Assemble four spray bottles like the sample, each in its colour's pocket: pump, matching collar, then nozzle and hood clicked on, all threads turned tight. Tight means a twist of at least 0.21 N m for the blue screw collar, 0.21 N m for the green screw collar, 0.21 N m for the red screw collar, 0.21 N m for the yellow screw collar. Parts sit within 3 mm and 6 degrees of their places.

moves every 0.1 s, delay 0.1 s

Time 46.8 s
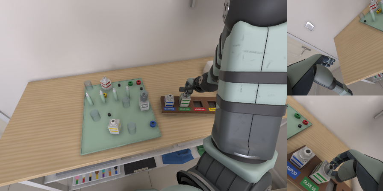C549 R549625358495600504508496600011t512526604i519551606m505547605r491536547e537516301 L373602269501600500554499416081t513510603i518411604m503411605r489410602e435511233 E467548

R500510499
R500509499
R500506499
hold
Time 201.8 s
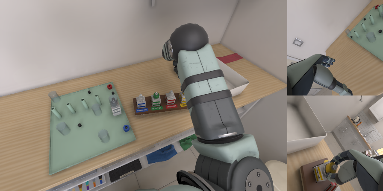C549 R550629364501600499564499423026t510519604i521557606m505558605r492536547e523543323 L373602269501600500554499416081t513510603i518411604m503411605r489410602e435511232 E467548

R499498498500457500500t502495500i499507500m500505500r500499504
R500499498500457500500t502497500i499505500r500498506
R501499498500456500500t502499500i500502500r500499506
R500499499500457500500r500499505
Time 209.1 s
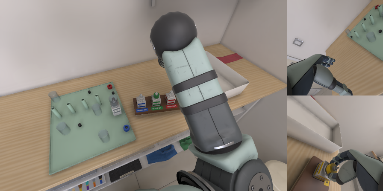C549 R551629364500600499598500480020t506522603i521552605m505556605r492534550e511534313 L373602269501600500553499416081t513510603i518411604m503411605r489410602e435511233 E467548

R499501497499512501500t514527490r500501498
R499501497499507501500
Rt516528489
hold
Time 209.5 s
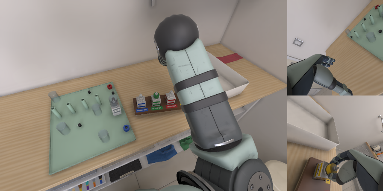C549 R551629364500600499594500466020t505522603i520552605m506556605r492535548e513536316 L373602269501600500554499416081t513510603i518411604m503411605r489410602e435511232 E467548

Rt517528489r500501499
R499501498t514521493i498491497m499488495
Rt504507499i499497499m499496499
R499500498500501500500t499500500i499500500m499500500r500499501
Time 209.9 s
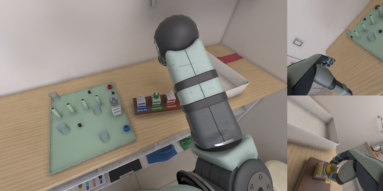C549 R551629364500600499594500466020t507522604i521553605m506557605r492536547e513536316 L373602269501600500554499416081t513510603i518411604m503411605r489410602e435511233 E467548

Rt499499500i500501500m500501500r500499501
hold
Rt501499500i500501500
Rt501497500i500503500m500502500
Rt503494500i499508500m500506500r500500502
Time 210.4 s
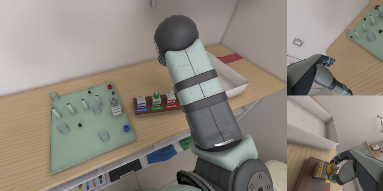C549 R550629364500600499594499465025t505520604i521555605m506559606r492535548e513536316 L373602269501600500553499416081t513510603i518411604m503411605r489410602e435511233 E467548

Rt505491500i499513499m500510499r500499505
Rt506494501i499510500m499507500
Ri500505500m499503500r500500505
Rr500500503
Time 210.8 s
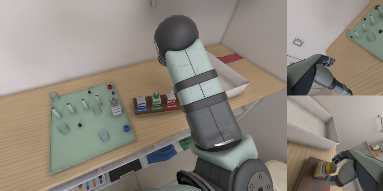C549 R550629364500600499594499465043t510512604i520567605m506567605r492534552e513536316 L373602269501600500553499416081t513510603i518411604m503411605r489410602e436511233 E467548

Rt502500500
R501497499
R501489499r500500501
R499480498500498500500
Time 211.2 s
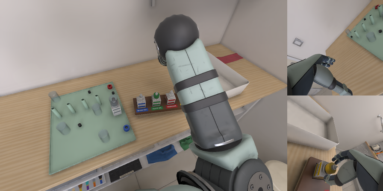C549 R551628364500600499594500466043t512512604i520567605m505567605r492534555e513536316 L373602269501600500554499416081t513510603i518411604m503411605r489410602e436511233 E467548

R491474493500489500500
R481472487500479500500
R469480480501470500500e474477459
R460491477501464500500
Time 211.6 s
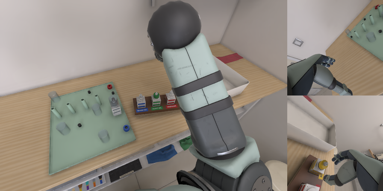C549 R545618361500600499599500487043t513512604i520567605m505567605r492534556e509528307 L373602269501600500554499416081t513510603i518411604m503411605r489410602e435511232 E467548

R457498475500462500500e482482459
R458500475499461500500e500480466
R459500476500461500500e514478474
R459500476500462500500e518481479
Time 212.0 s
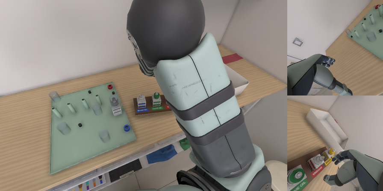C549 R527617351500600499590500543043t513512604i520567605m505567605r492534556e503519290 L373602269501600500553499416081t513510603i518411604m503411605r489410602e436511233 E467548

R459500476500462500500e517485483
R458500476500461500500e513488484
R457501477500461501500e513491490
R458504476499462501500e510494493
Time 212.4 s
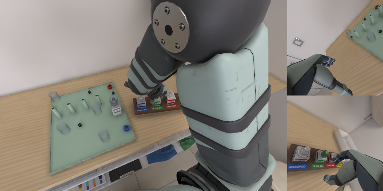C549 R508617341501600500551500586043t513512604i520567605m505567605r492534556e509512281 L373602269501600500554499416081t513510603i518411604m503411605r489410602e435511233 E467548

R459507476499462500500e504498495
R459511477500461500500
R459517477500461501500
R461524478500462500500
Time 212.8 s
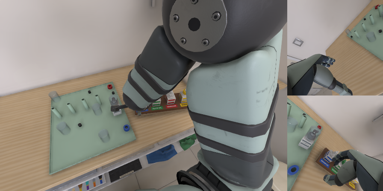C549 R489621331501600499496501600043t513512604i520567605m505567605r492534556e511511278 L373602269501600500554499416081t513510603i518411604m503411605r489410602e435511233 E467548

R468532483500467500500
R477537488499473501500
R487533493499481501500
R496524497500489500500
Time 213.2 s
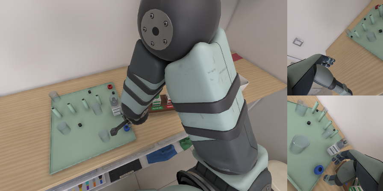C549 R477635324500600499452501588043t513512604i520567605m505567605r492534556e506517289 L373602269501600500553499416081t513510603i518411604m503411605r489410602e436511233 E467548

R500512498501495500500
hold
R501500499
hold
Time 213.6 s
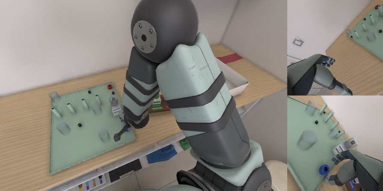C549 R476639323500600500446501584043t513512604i520567605m505567605r492534556e503522296 L373602269501600500554499416081t513510603i518411604m503411605r489410602e436511233 E467548

R501501500
R500507499499500500500
R499514499499500501500
R500517499
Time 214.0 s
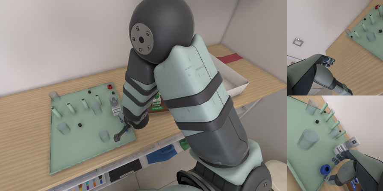C549 R476642323500600499446501584043t513512604i520567605m505567605r492534556e502524296 L373602269501600500553499416081t513510603i518411604m503411605r489410602e436511233 E467548

R501517500
R500510500
R500503499
hold
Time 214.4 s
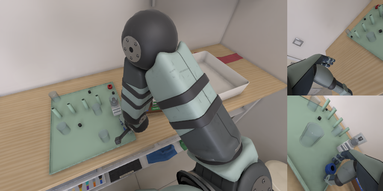C549 R476647323499600498446501584043t513512604i520567605m505567605r492534556e499529300 L373602269501600500553499416081t513510603i518411604m503411605r489410602e436511233 E467548

hold
R501499499t500502500i500498500m500498500
R502499499t500505500i500495500m500495500
Rm500495500
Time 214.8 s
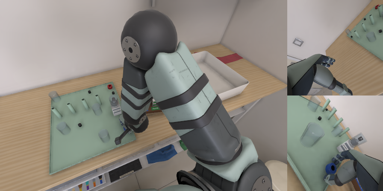C549 R476647323499600499446501584041t513512604i520566605m505566605r492534556e499529300 L373602269501600500554499416081t513510603i518411604m503411605r489410602e436511233 E467548

R501499499t500505500i500495500m500495500
Rt500504500i500495500m500495500
Rt500504500i500495500m500495500
Rt500504500i500495500m500495500
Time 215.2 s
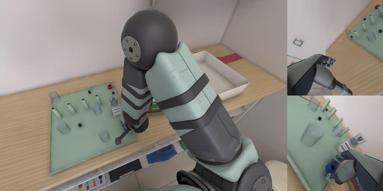C549 R476647323499600498446501584029t513518604i520560605m505559606r492534556e499529300 L373602269501600500553499416081t513510603i518411604m503411605r489410602e436511233 E467548

Rt500504500i500495500m500494500
Rt500499500i500495500m500494500
R501498500t500503499i499498499m500498499
R501490499500497500500t501511498i499497499m500497498r500500498
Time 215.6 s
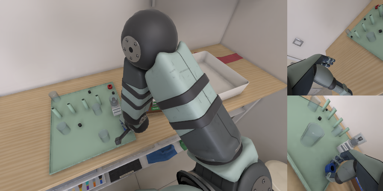C549 R476647323499600499446501584025t513518605i520555606m505555606r492534556e499529300 L373602269501600500554499416081t513510603i518411604m503411605r489410602e436511233 E467548

R501480500500493500500t502519495i499495498m500495497
R502467502499486500500t501519495i499493498m500493497r500500497
R504459503499479500500i499491498m500491497
R506455507499471500500r500500498
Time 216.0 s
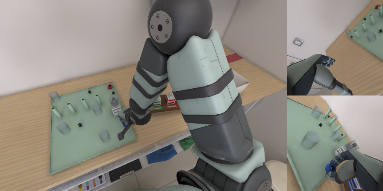C549 R476637323500600498434502575022t513522604i520556605m505556605r492534553e510522300 L373602269501600500553499416081t513510603i518411604m503411605r489410602e436511233 E467548

R508456511500465500500r500500498
R510463516500462501500r500500498
R511472518500461501500
R511481520500461500500r500500498
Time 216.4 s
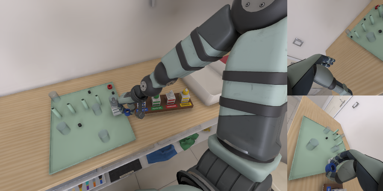C549 R479620329499600498406500534022t513521604i520555606m505555606r492534551e540516301 L373602269501600500553499416081t513510603i518411604m503411605r489410602e435511233 E467548

R511488520500462500500
R512493520500462500500
R513497521500462500500t502517495r500501498
R513499521500462500500
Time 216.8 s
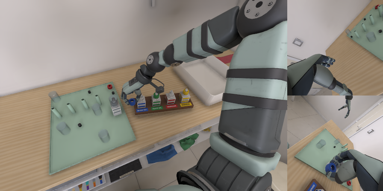C549 R484615339500600498403499478022t513521604i520555606m505555606r492534549e548521308 L373602269501600500553499416081t513510603i518411604m503411605r489410602e435511233 E467548

R513500521500462500500
R512501521500462500500
R511501520500463500500r499501499
R511502518500467500500
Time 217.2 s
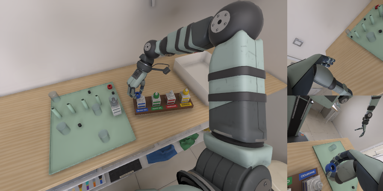C549 R489615348500600498430498429022t513521604i520555606m505555606r492535548e542531317 L373602269501600500554499416081t513510603i518411604m503411605r489410602e435511233 E467548

R510503516500471499500
R507505511500477499500
R504505507500484500500
R502503503500492500500
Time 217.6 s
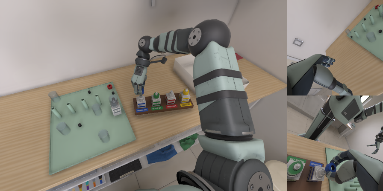C549 R493618355500600498463498407022t513521604i520555606m505555606r491536547e535541324 L373602269501600500554499416081t513510603i518411604m503411605r489410602e436511232 E467548

hold
hold
R499505497
R498511497501500501500
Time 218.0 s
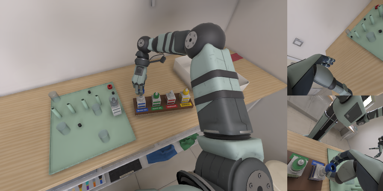C549 R493618356500600498467498406022t513521604i520555606m505555606r491536547e533543325 L373602269501600500554499416081t513510603i518411604m503411605r489410602e436511233 E467548

R499514498
R500514498
R500512499
R500509499
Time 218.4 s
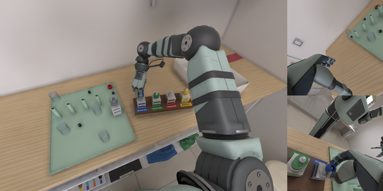C549 R492625355500600498467498406022t513521604i520555606m505555606r491536547e532545326 L373602269501600500553499416081t513510603i518411604m503411605r489410602e436511232 E467548

R501505499
hold
hold
R500500499500517500500t502519495i498490497m499490496
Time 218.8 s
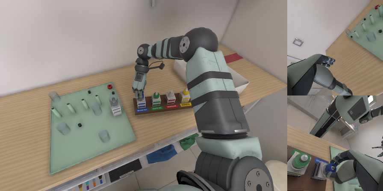C549 R492626355500600498467498406022t513521604i520555606m505555605r491536547e531546327 L373602269501600500554499416081t513510603i518411604m503411605r489410602e436511233 E467548

R500500500500534500500
R501500500500546500500t503519494
R501501500500551499500
R501501501500553499500e531479485
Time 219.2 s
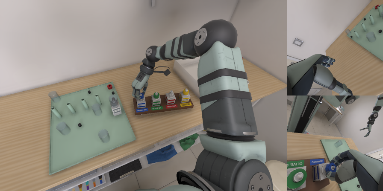C549 R492626356500600498424498435021t513522604i520555606m504555605r491536547e539541324 L373602269501600500553499416081t513510603i518411604m503411605r489410602e435511233 E467548

R501501501500553499500
R501501501500553499500
R501501501500554499500
R501501501501554498500
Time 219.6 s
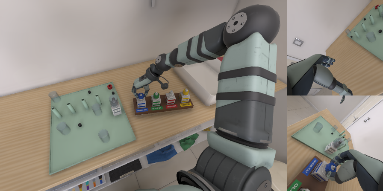C549 R492627356500600497400500508021t514522604i520555606m504555605r491536547e550532317 L373602269501600500553499416081t513510603i518411604m503411605r489410602e435511233 E467548

R501501501501553498500t501519494
R500501501501553499500
R500501500501553499500
R500502500500552498500e451489491
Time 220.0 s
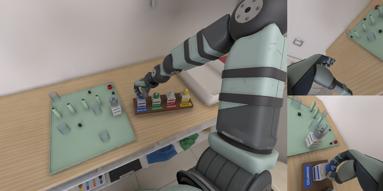C549 R492627356500600497436502577021t514521604i520555605m504555605r491536547e547524311 L373602269501600500554499416081t513510603i518411604m503411605r489410602e435511233 E467548

R500502499500551498500
R499501499501552499500
R499501498501553499500
R498502498501554499500
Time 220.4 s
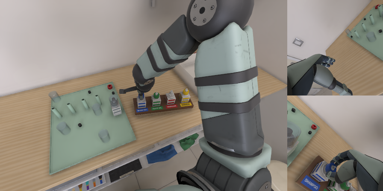C549 R493627356500600497507503600021t513521604i520555605m504555605r491536547e525521306 L373602269501600500554499416081t513510603i518411604m503411605r489410602e435511233 E467548

R498502498501554499500
R498501498501553500500
R498501497500553500500
R498502497500553500500
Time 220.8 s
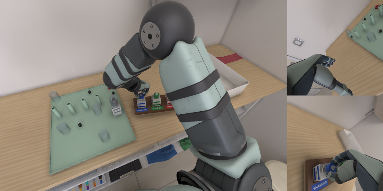C549 R493627356500600499576501565021t512521604i520555605m504555605r491536547e506528305 L373602269501600500554499416081t513510603i518411604m503411605r489410602e436511233 E467548

R498502498500553500500
R498502498500553500500
R499502499500553501500e475541507
R498501499500548501500
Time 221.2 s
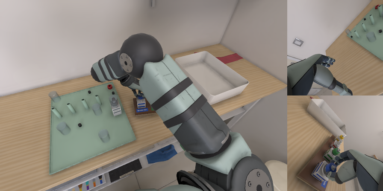C549 R493627356501600499600499491021t512521604i520555605m504555605r491536547e495542309 L373602269501600500554499416081t513510603i518411604m503411605r489410602e436511233 E467548

R498501499499540501500
R498501499499524501500
R499501500500509501500
hold
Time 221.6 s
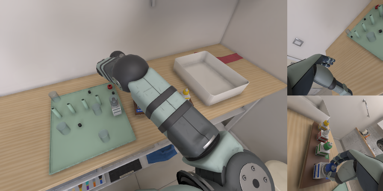C549 R492627355501600499583498445021t512521604i520555605m504555605r491536547e489555310 L373602269501600500554499416081t513510603i518411604m503411605r489410602e436511233 E467548

hold
R502502500499499501500t501516496i499492498m500493498
R504503500t500506499i500497499m500497499
Rt500499500i500501500m500501500
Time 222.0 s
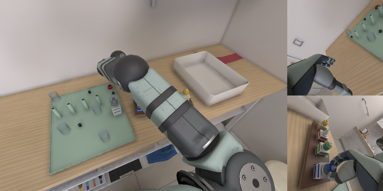C549 R493627356501600499583499444021t512521604i520555605m504555605r491536547e489555311 L373602269501600500554499416081t513510603i518411604m503411605r489410602e436511233 E467548

R501502500499496501500
R501501499499482501500t500499500e504486497
R501501499499467501500i500501500m500501500
R501500499500456501500t500498500i500502500m500503500e512465490
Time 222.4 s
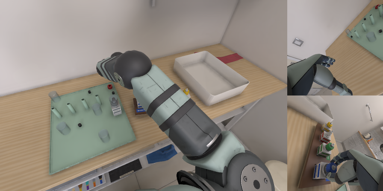C549 R493628355500600498591499459025t512519604i520557606m504557605r491536547e491552310 L373602269501600500553499416081t513510603i518411604m503411605r489410602e436511232 E467548

R501499499500450501500t500494500i500507500m500507500r500499502
R501499499500447501500t500495500r500499504
R501499500500447500500t500498500i500504500m501504500r500499504
R501499500500448500500m501501500r501499505
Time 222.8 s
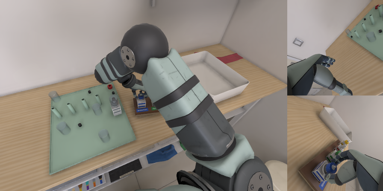C549 R493628356500600497595501532036t512515604i520563606m504563605r491535549e497536306 L373602269501600500553499416081t513510603i518411604m503411605r489410602e436511233 E467548

R502499501500448501500r501499505
R502499501500447501500
R502499501500448501500
R501500501500448501500
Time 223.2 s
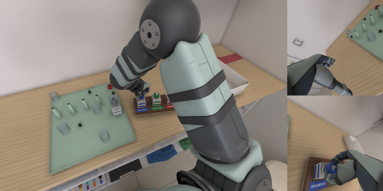C549 R493627356501600497544503590036t512515604i520564606m505563605r492534555e506524301 L373602269501600500553499416081t513510603i518411604m503411605r489410602e436511233 E467548

R501500501500448501500
R502500501500448501500
R502499500499449501500
R501499500499448501500
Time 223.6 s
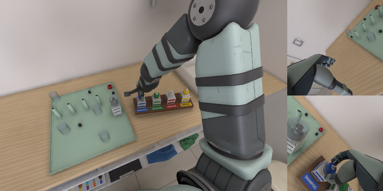C549 R493627356501600497470503595036t512515604i520564606m505563605r492534555e525519304 L373602269501600500553499416081t513510603i518411604m503411605r489410602e436511233 E467548

R500499500500447501500
R500499499500446502500
R500499499500446502500
R500499499501446501500
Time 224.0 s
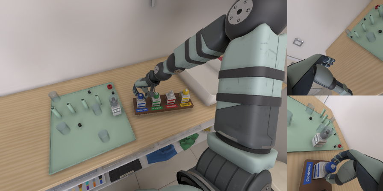C549 R493627356500600496412502547036t512515604i520564606m505563605r492534555e545524311 L373602269501600500553499416081t513510603i518411604m503411605r489410602e435511233 E467548

R500500498501447501500e501523520
R499500497500447501500
R500499497500447501500
R500499497500447501500
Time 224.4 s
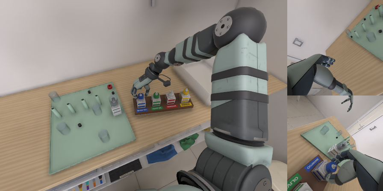C549 R492627356500600498405500470036t512515604i520564606m505563605r492534555e546534319 L373602269501600500553499416081t513510603i518411604m503411605r489410602e435511233 E467548

R499499497500447501500
R500499497500452500500
R500499497501459500500
R500499498500475500500
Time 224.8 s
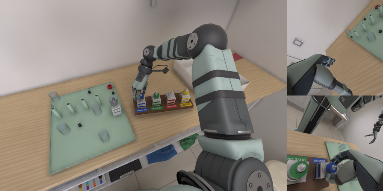C549 R493627355500600498450498414036t512515604i520564606m505563605r492534555e535544326 L373602269501600500554499416081t513510603i518411604m503411605r489410602e436511232 E467548

R501499498500491500500
R501499498
hold
Rt500501500i500497500m500498500
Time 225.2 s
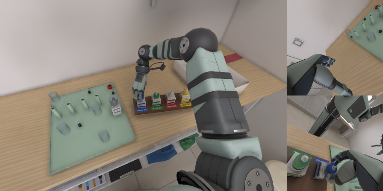C549 R493627355499600499464498407036t512515604i520564606m505563605r492534555e531546327 L373602269501600500554499416081t513510603i518411604m503411605r489410602e436511232 E467548

Rt500505500i500494500m500495500
R499499499i500494500m500495500
R500498499501500500500t500505500i500494500m500495500
Rt500504500i500495500m500495500
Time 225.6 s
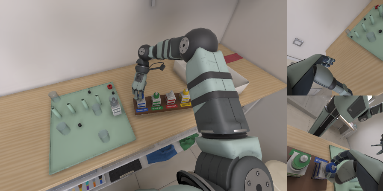C549 R492627355499600499463499407027t512519604i520558606m505559605r492534555e531546327 L373602269501600500553499416081t513510603i518411604m503411605r489410602e436511232 E467548

R500499498t500499500i499498500m500498500
R500499498500502500500t501507499i499496499m500497499
R500499499500515499500t501515496i499493497m500495497r500500498
R501500499500531499500t502521494i499490497m500492497
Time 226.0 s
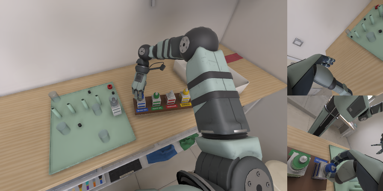C549 R492627355500600499460499408024t512520605i520556606m505556605r492534555e531546326 L373602269501600500554499416081t513510603i518411604m503411605r489410602e436511232 E467548

R502500499500543500500m500492497r500500497
R501499499500550500500t503520494i498489497m499491497
R501499500500552500500t503517495i498490497m499492497r500500498e529479486
R501500501500553500500t503513497i498492498m500493498r500500498
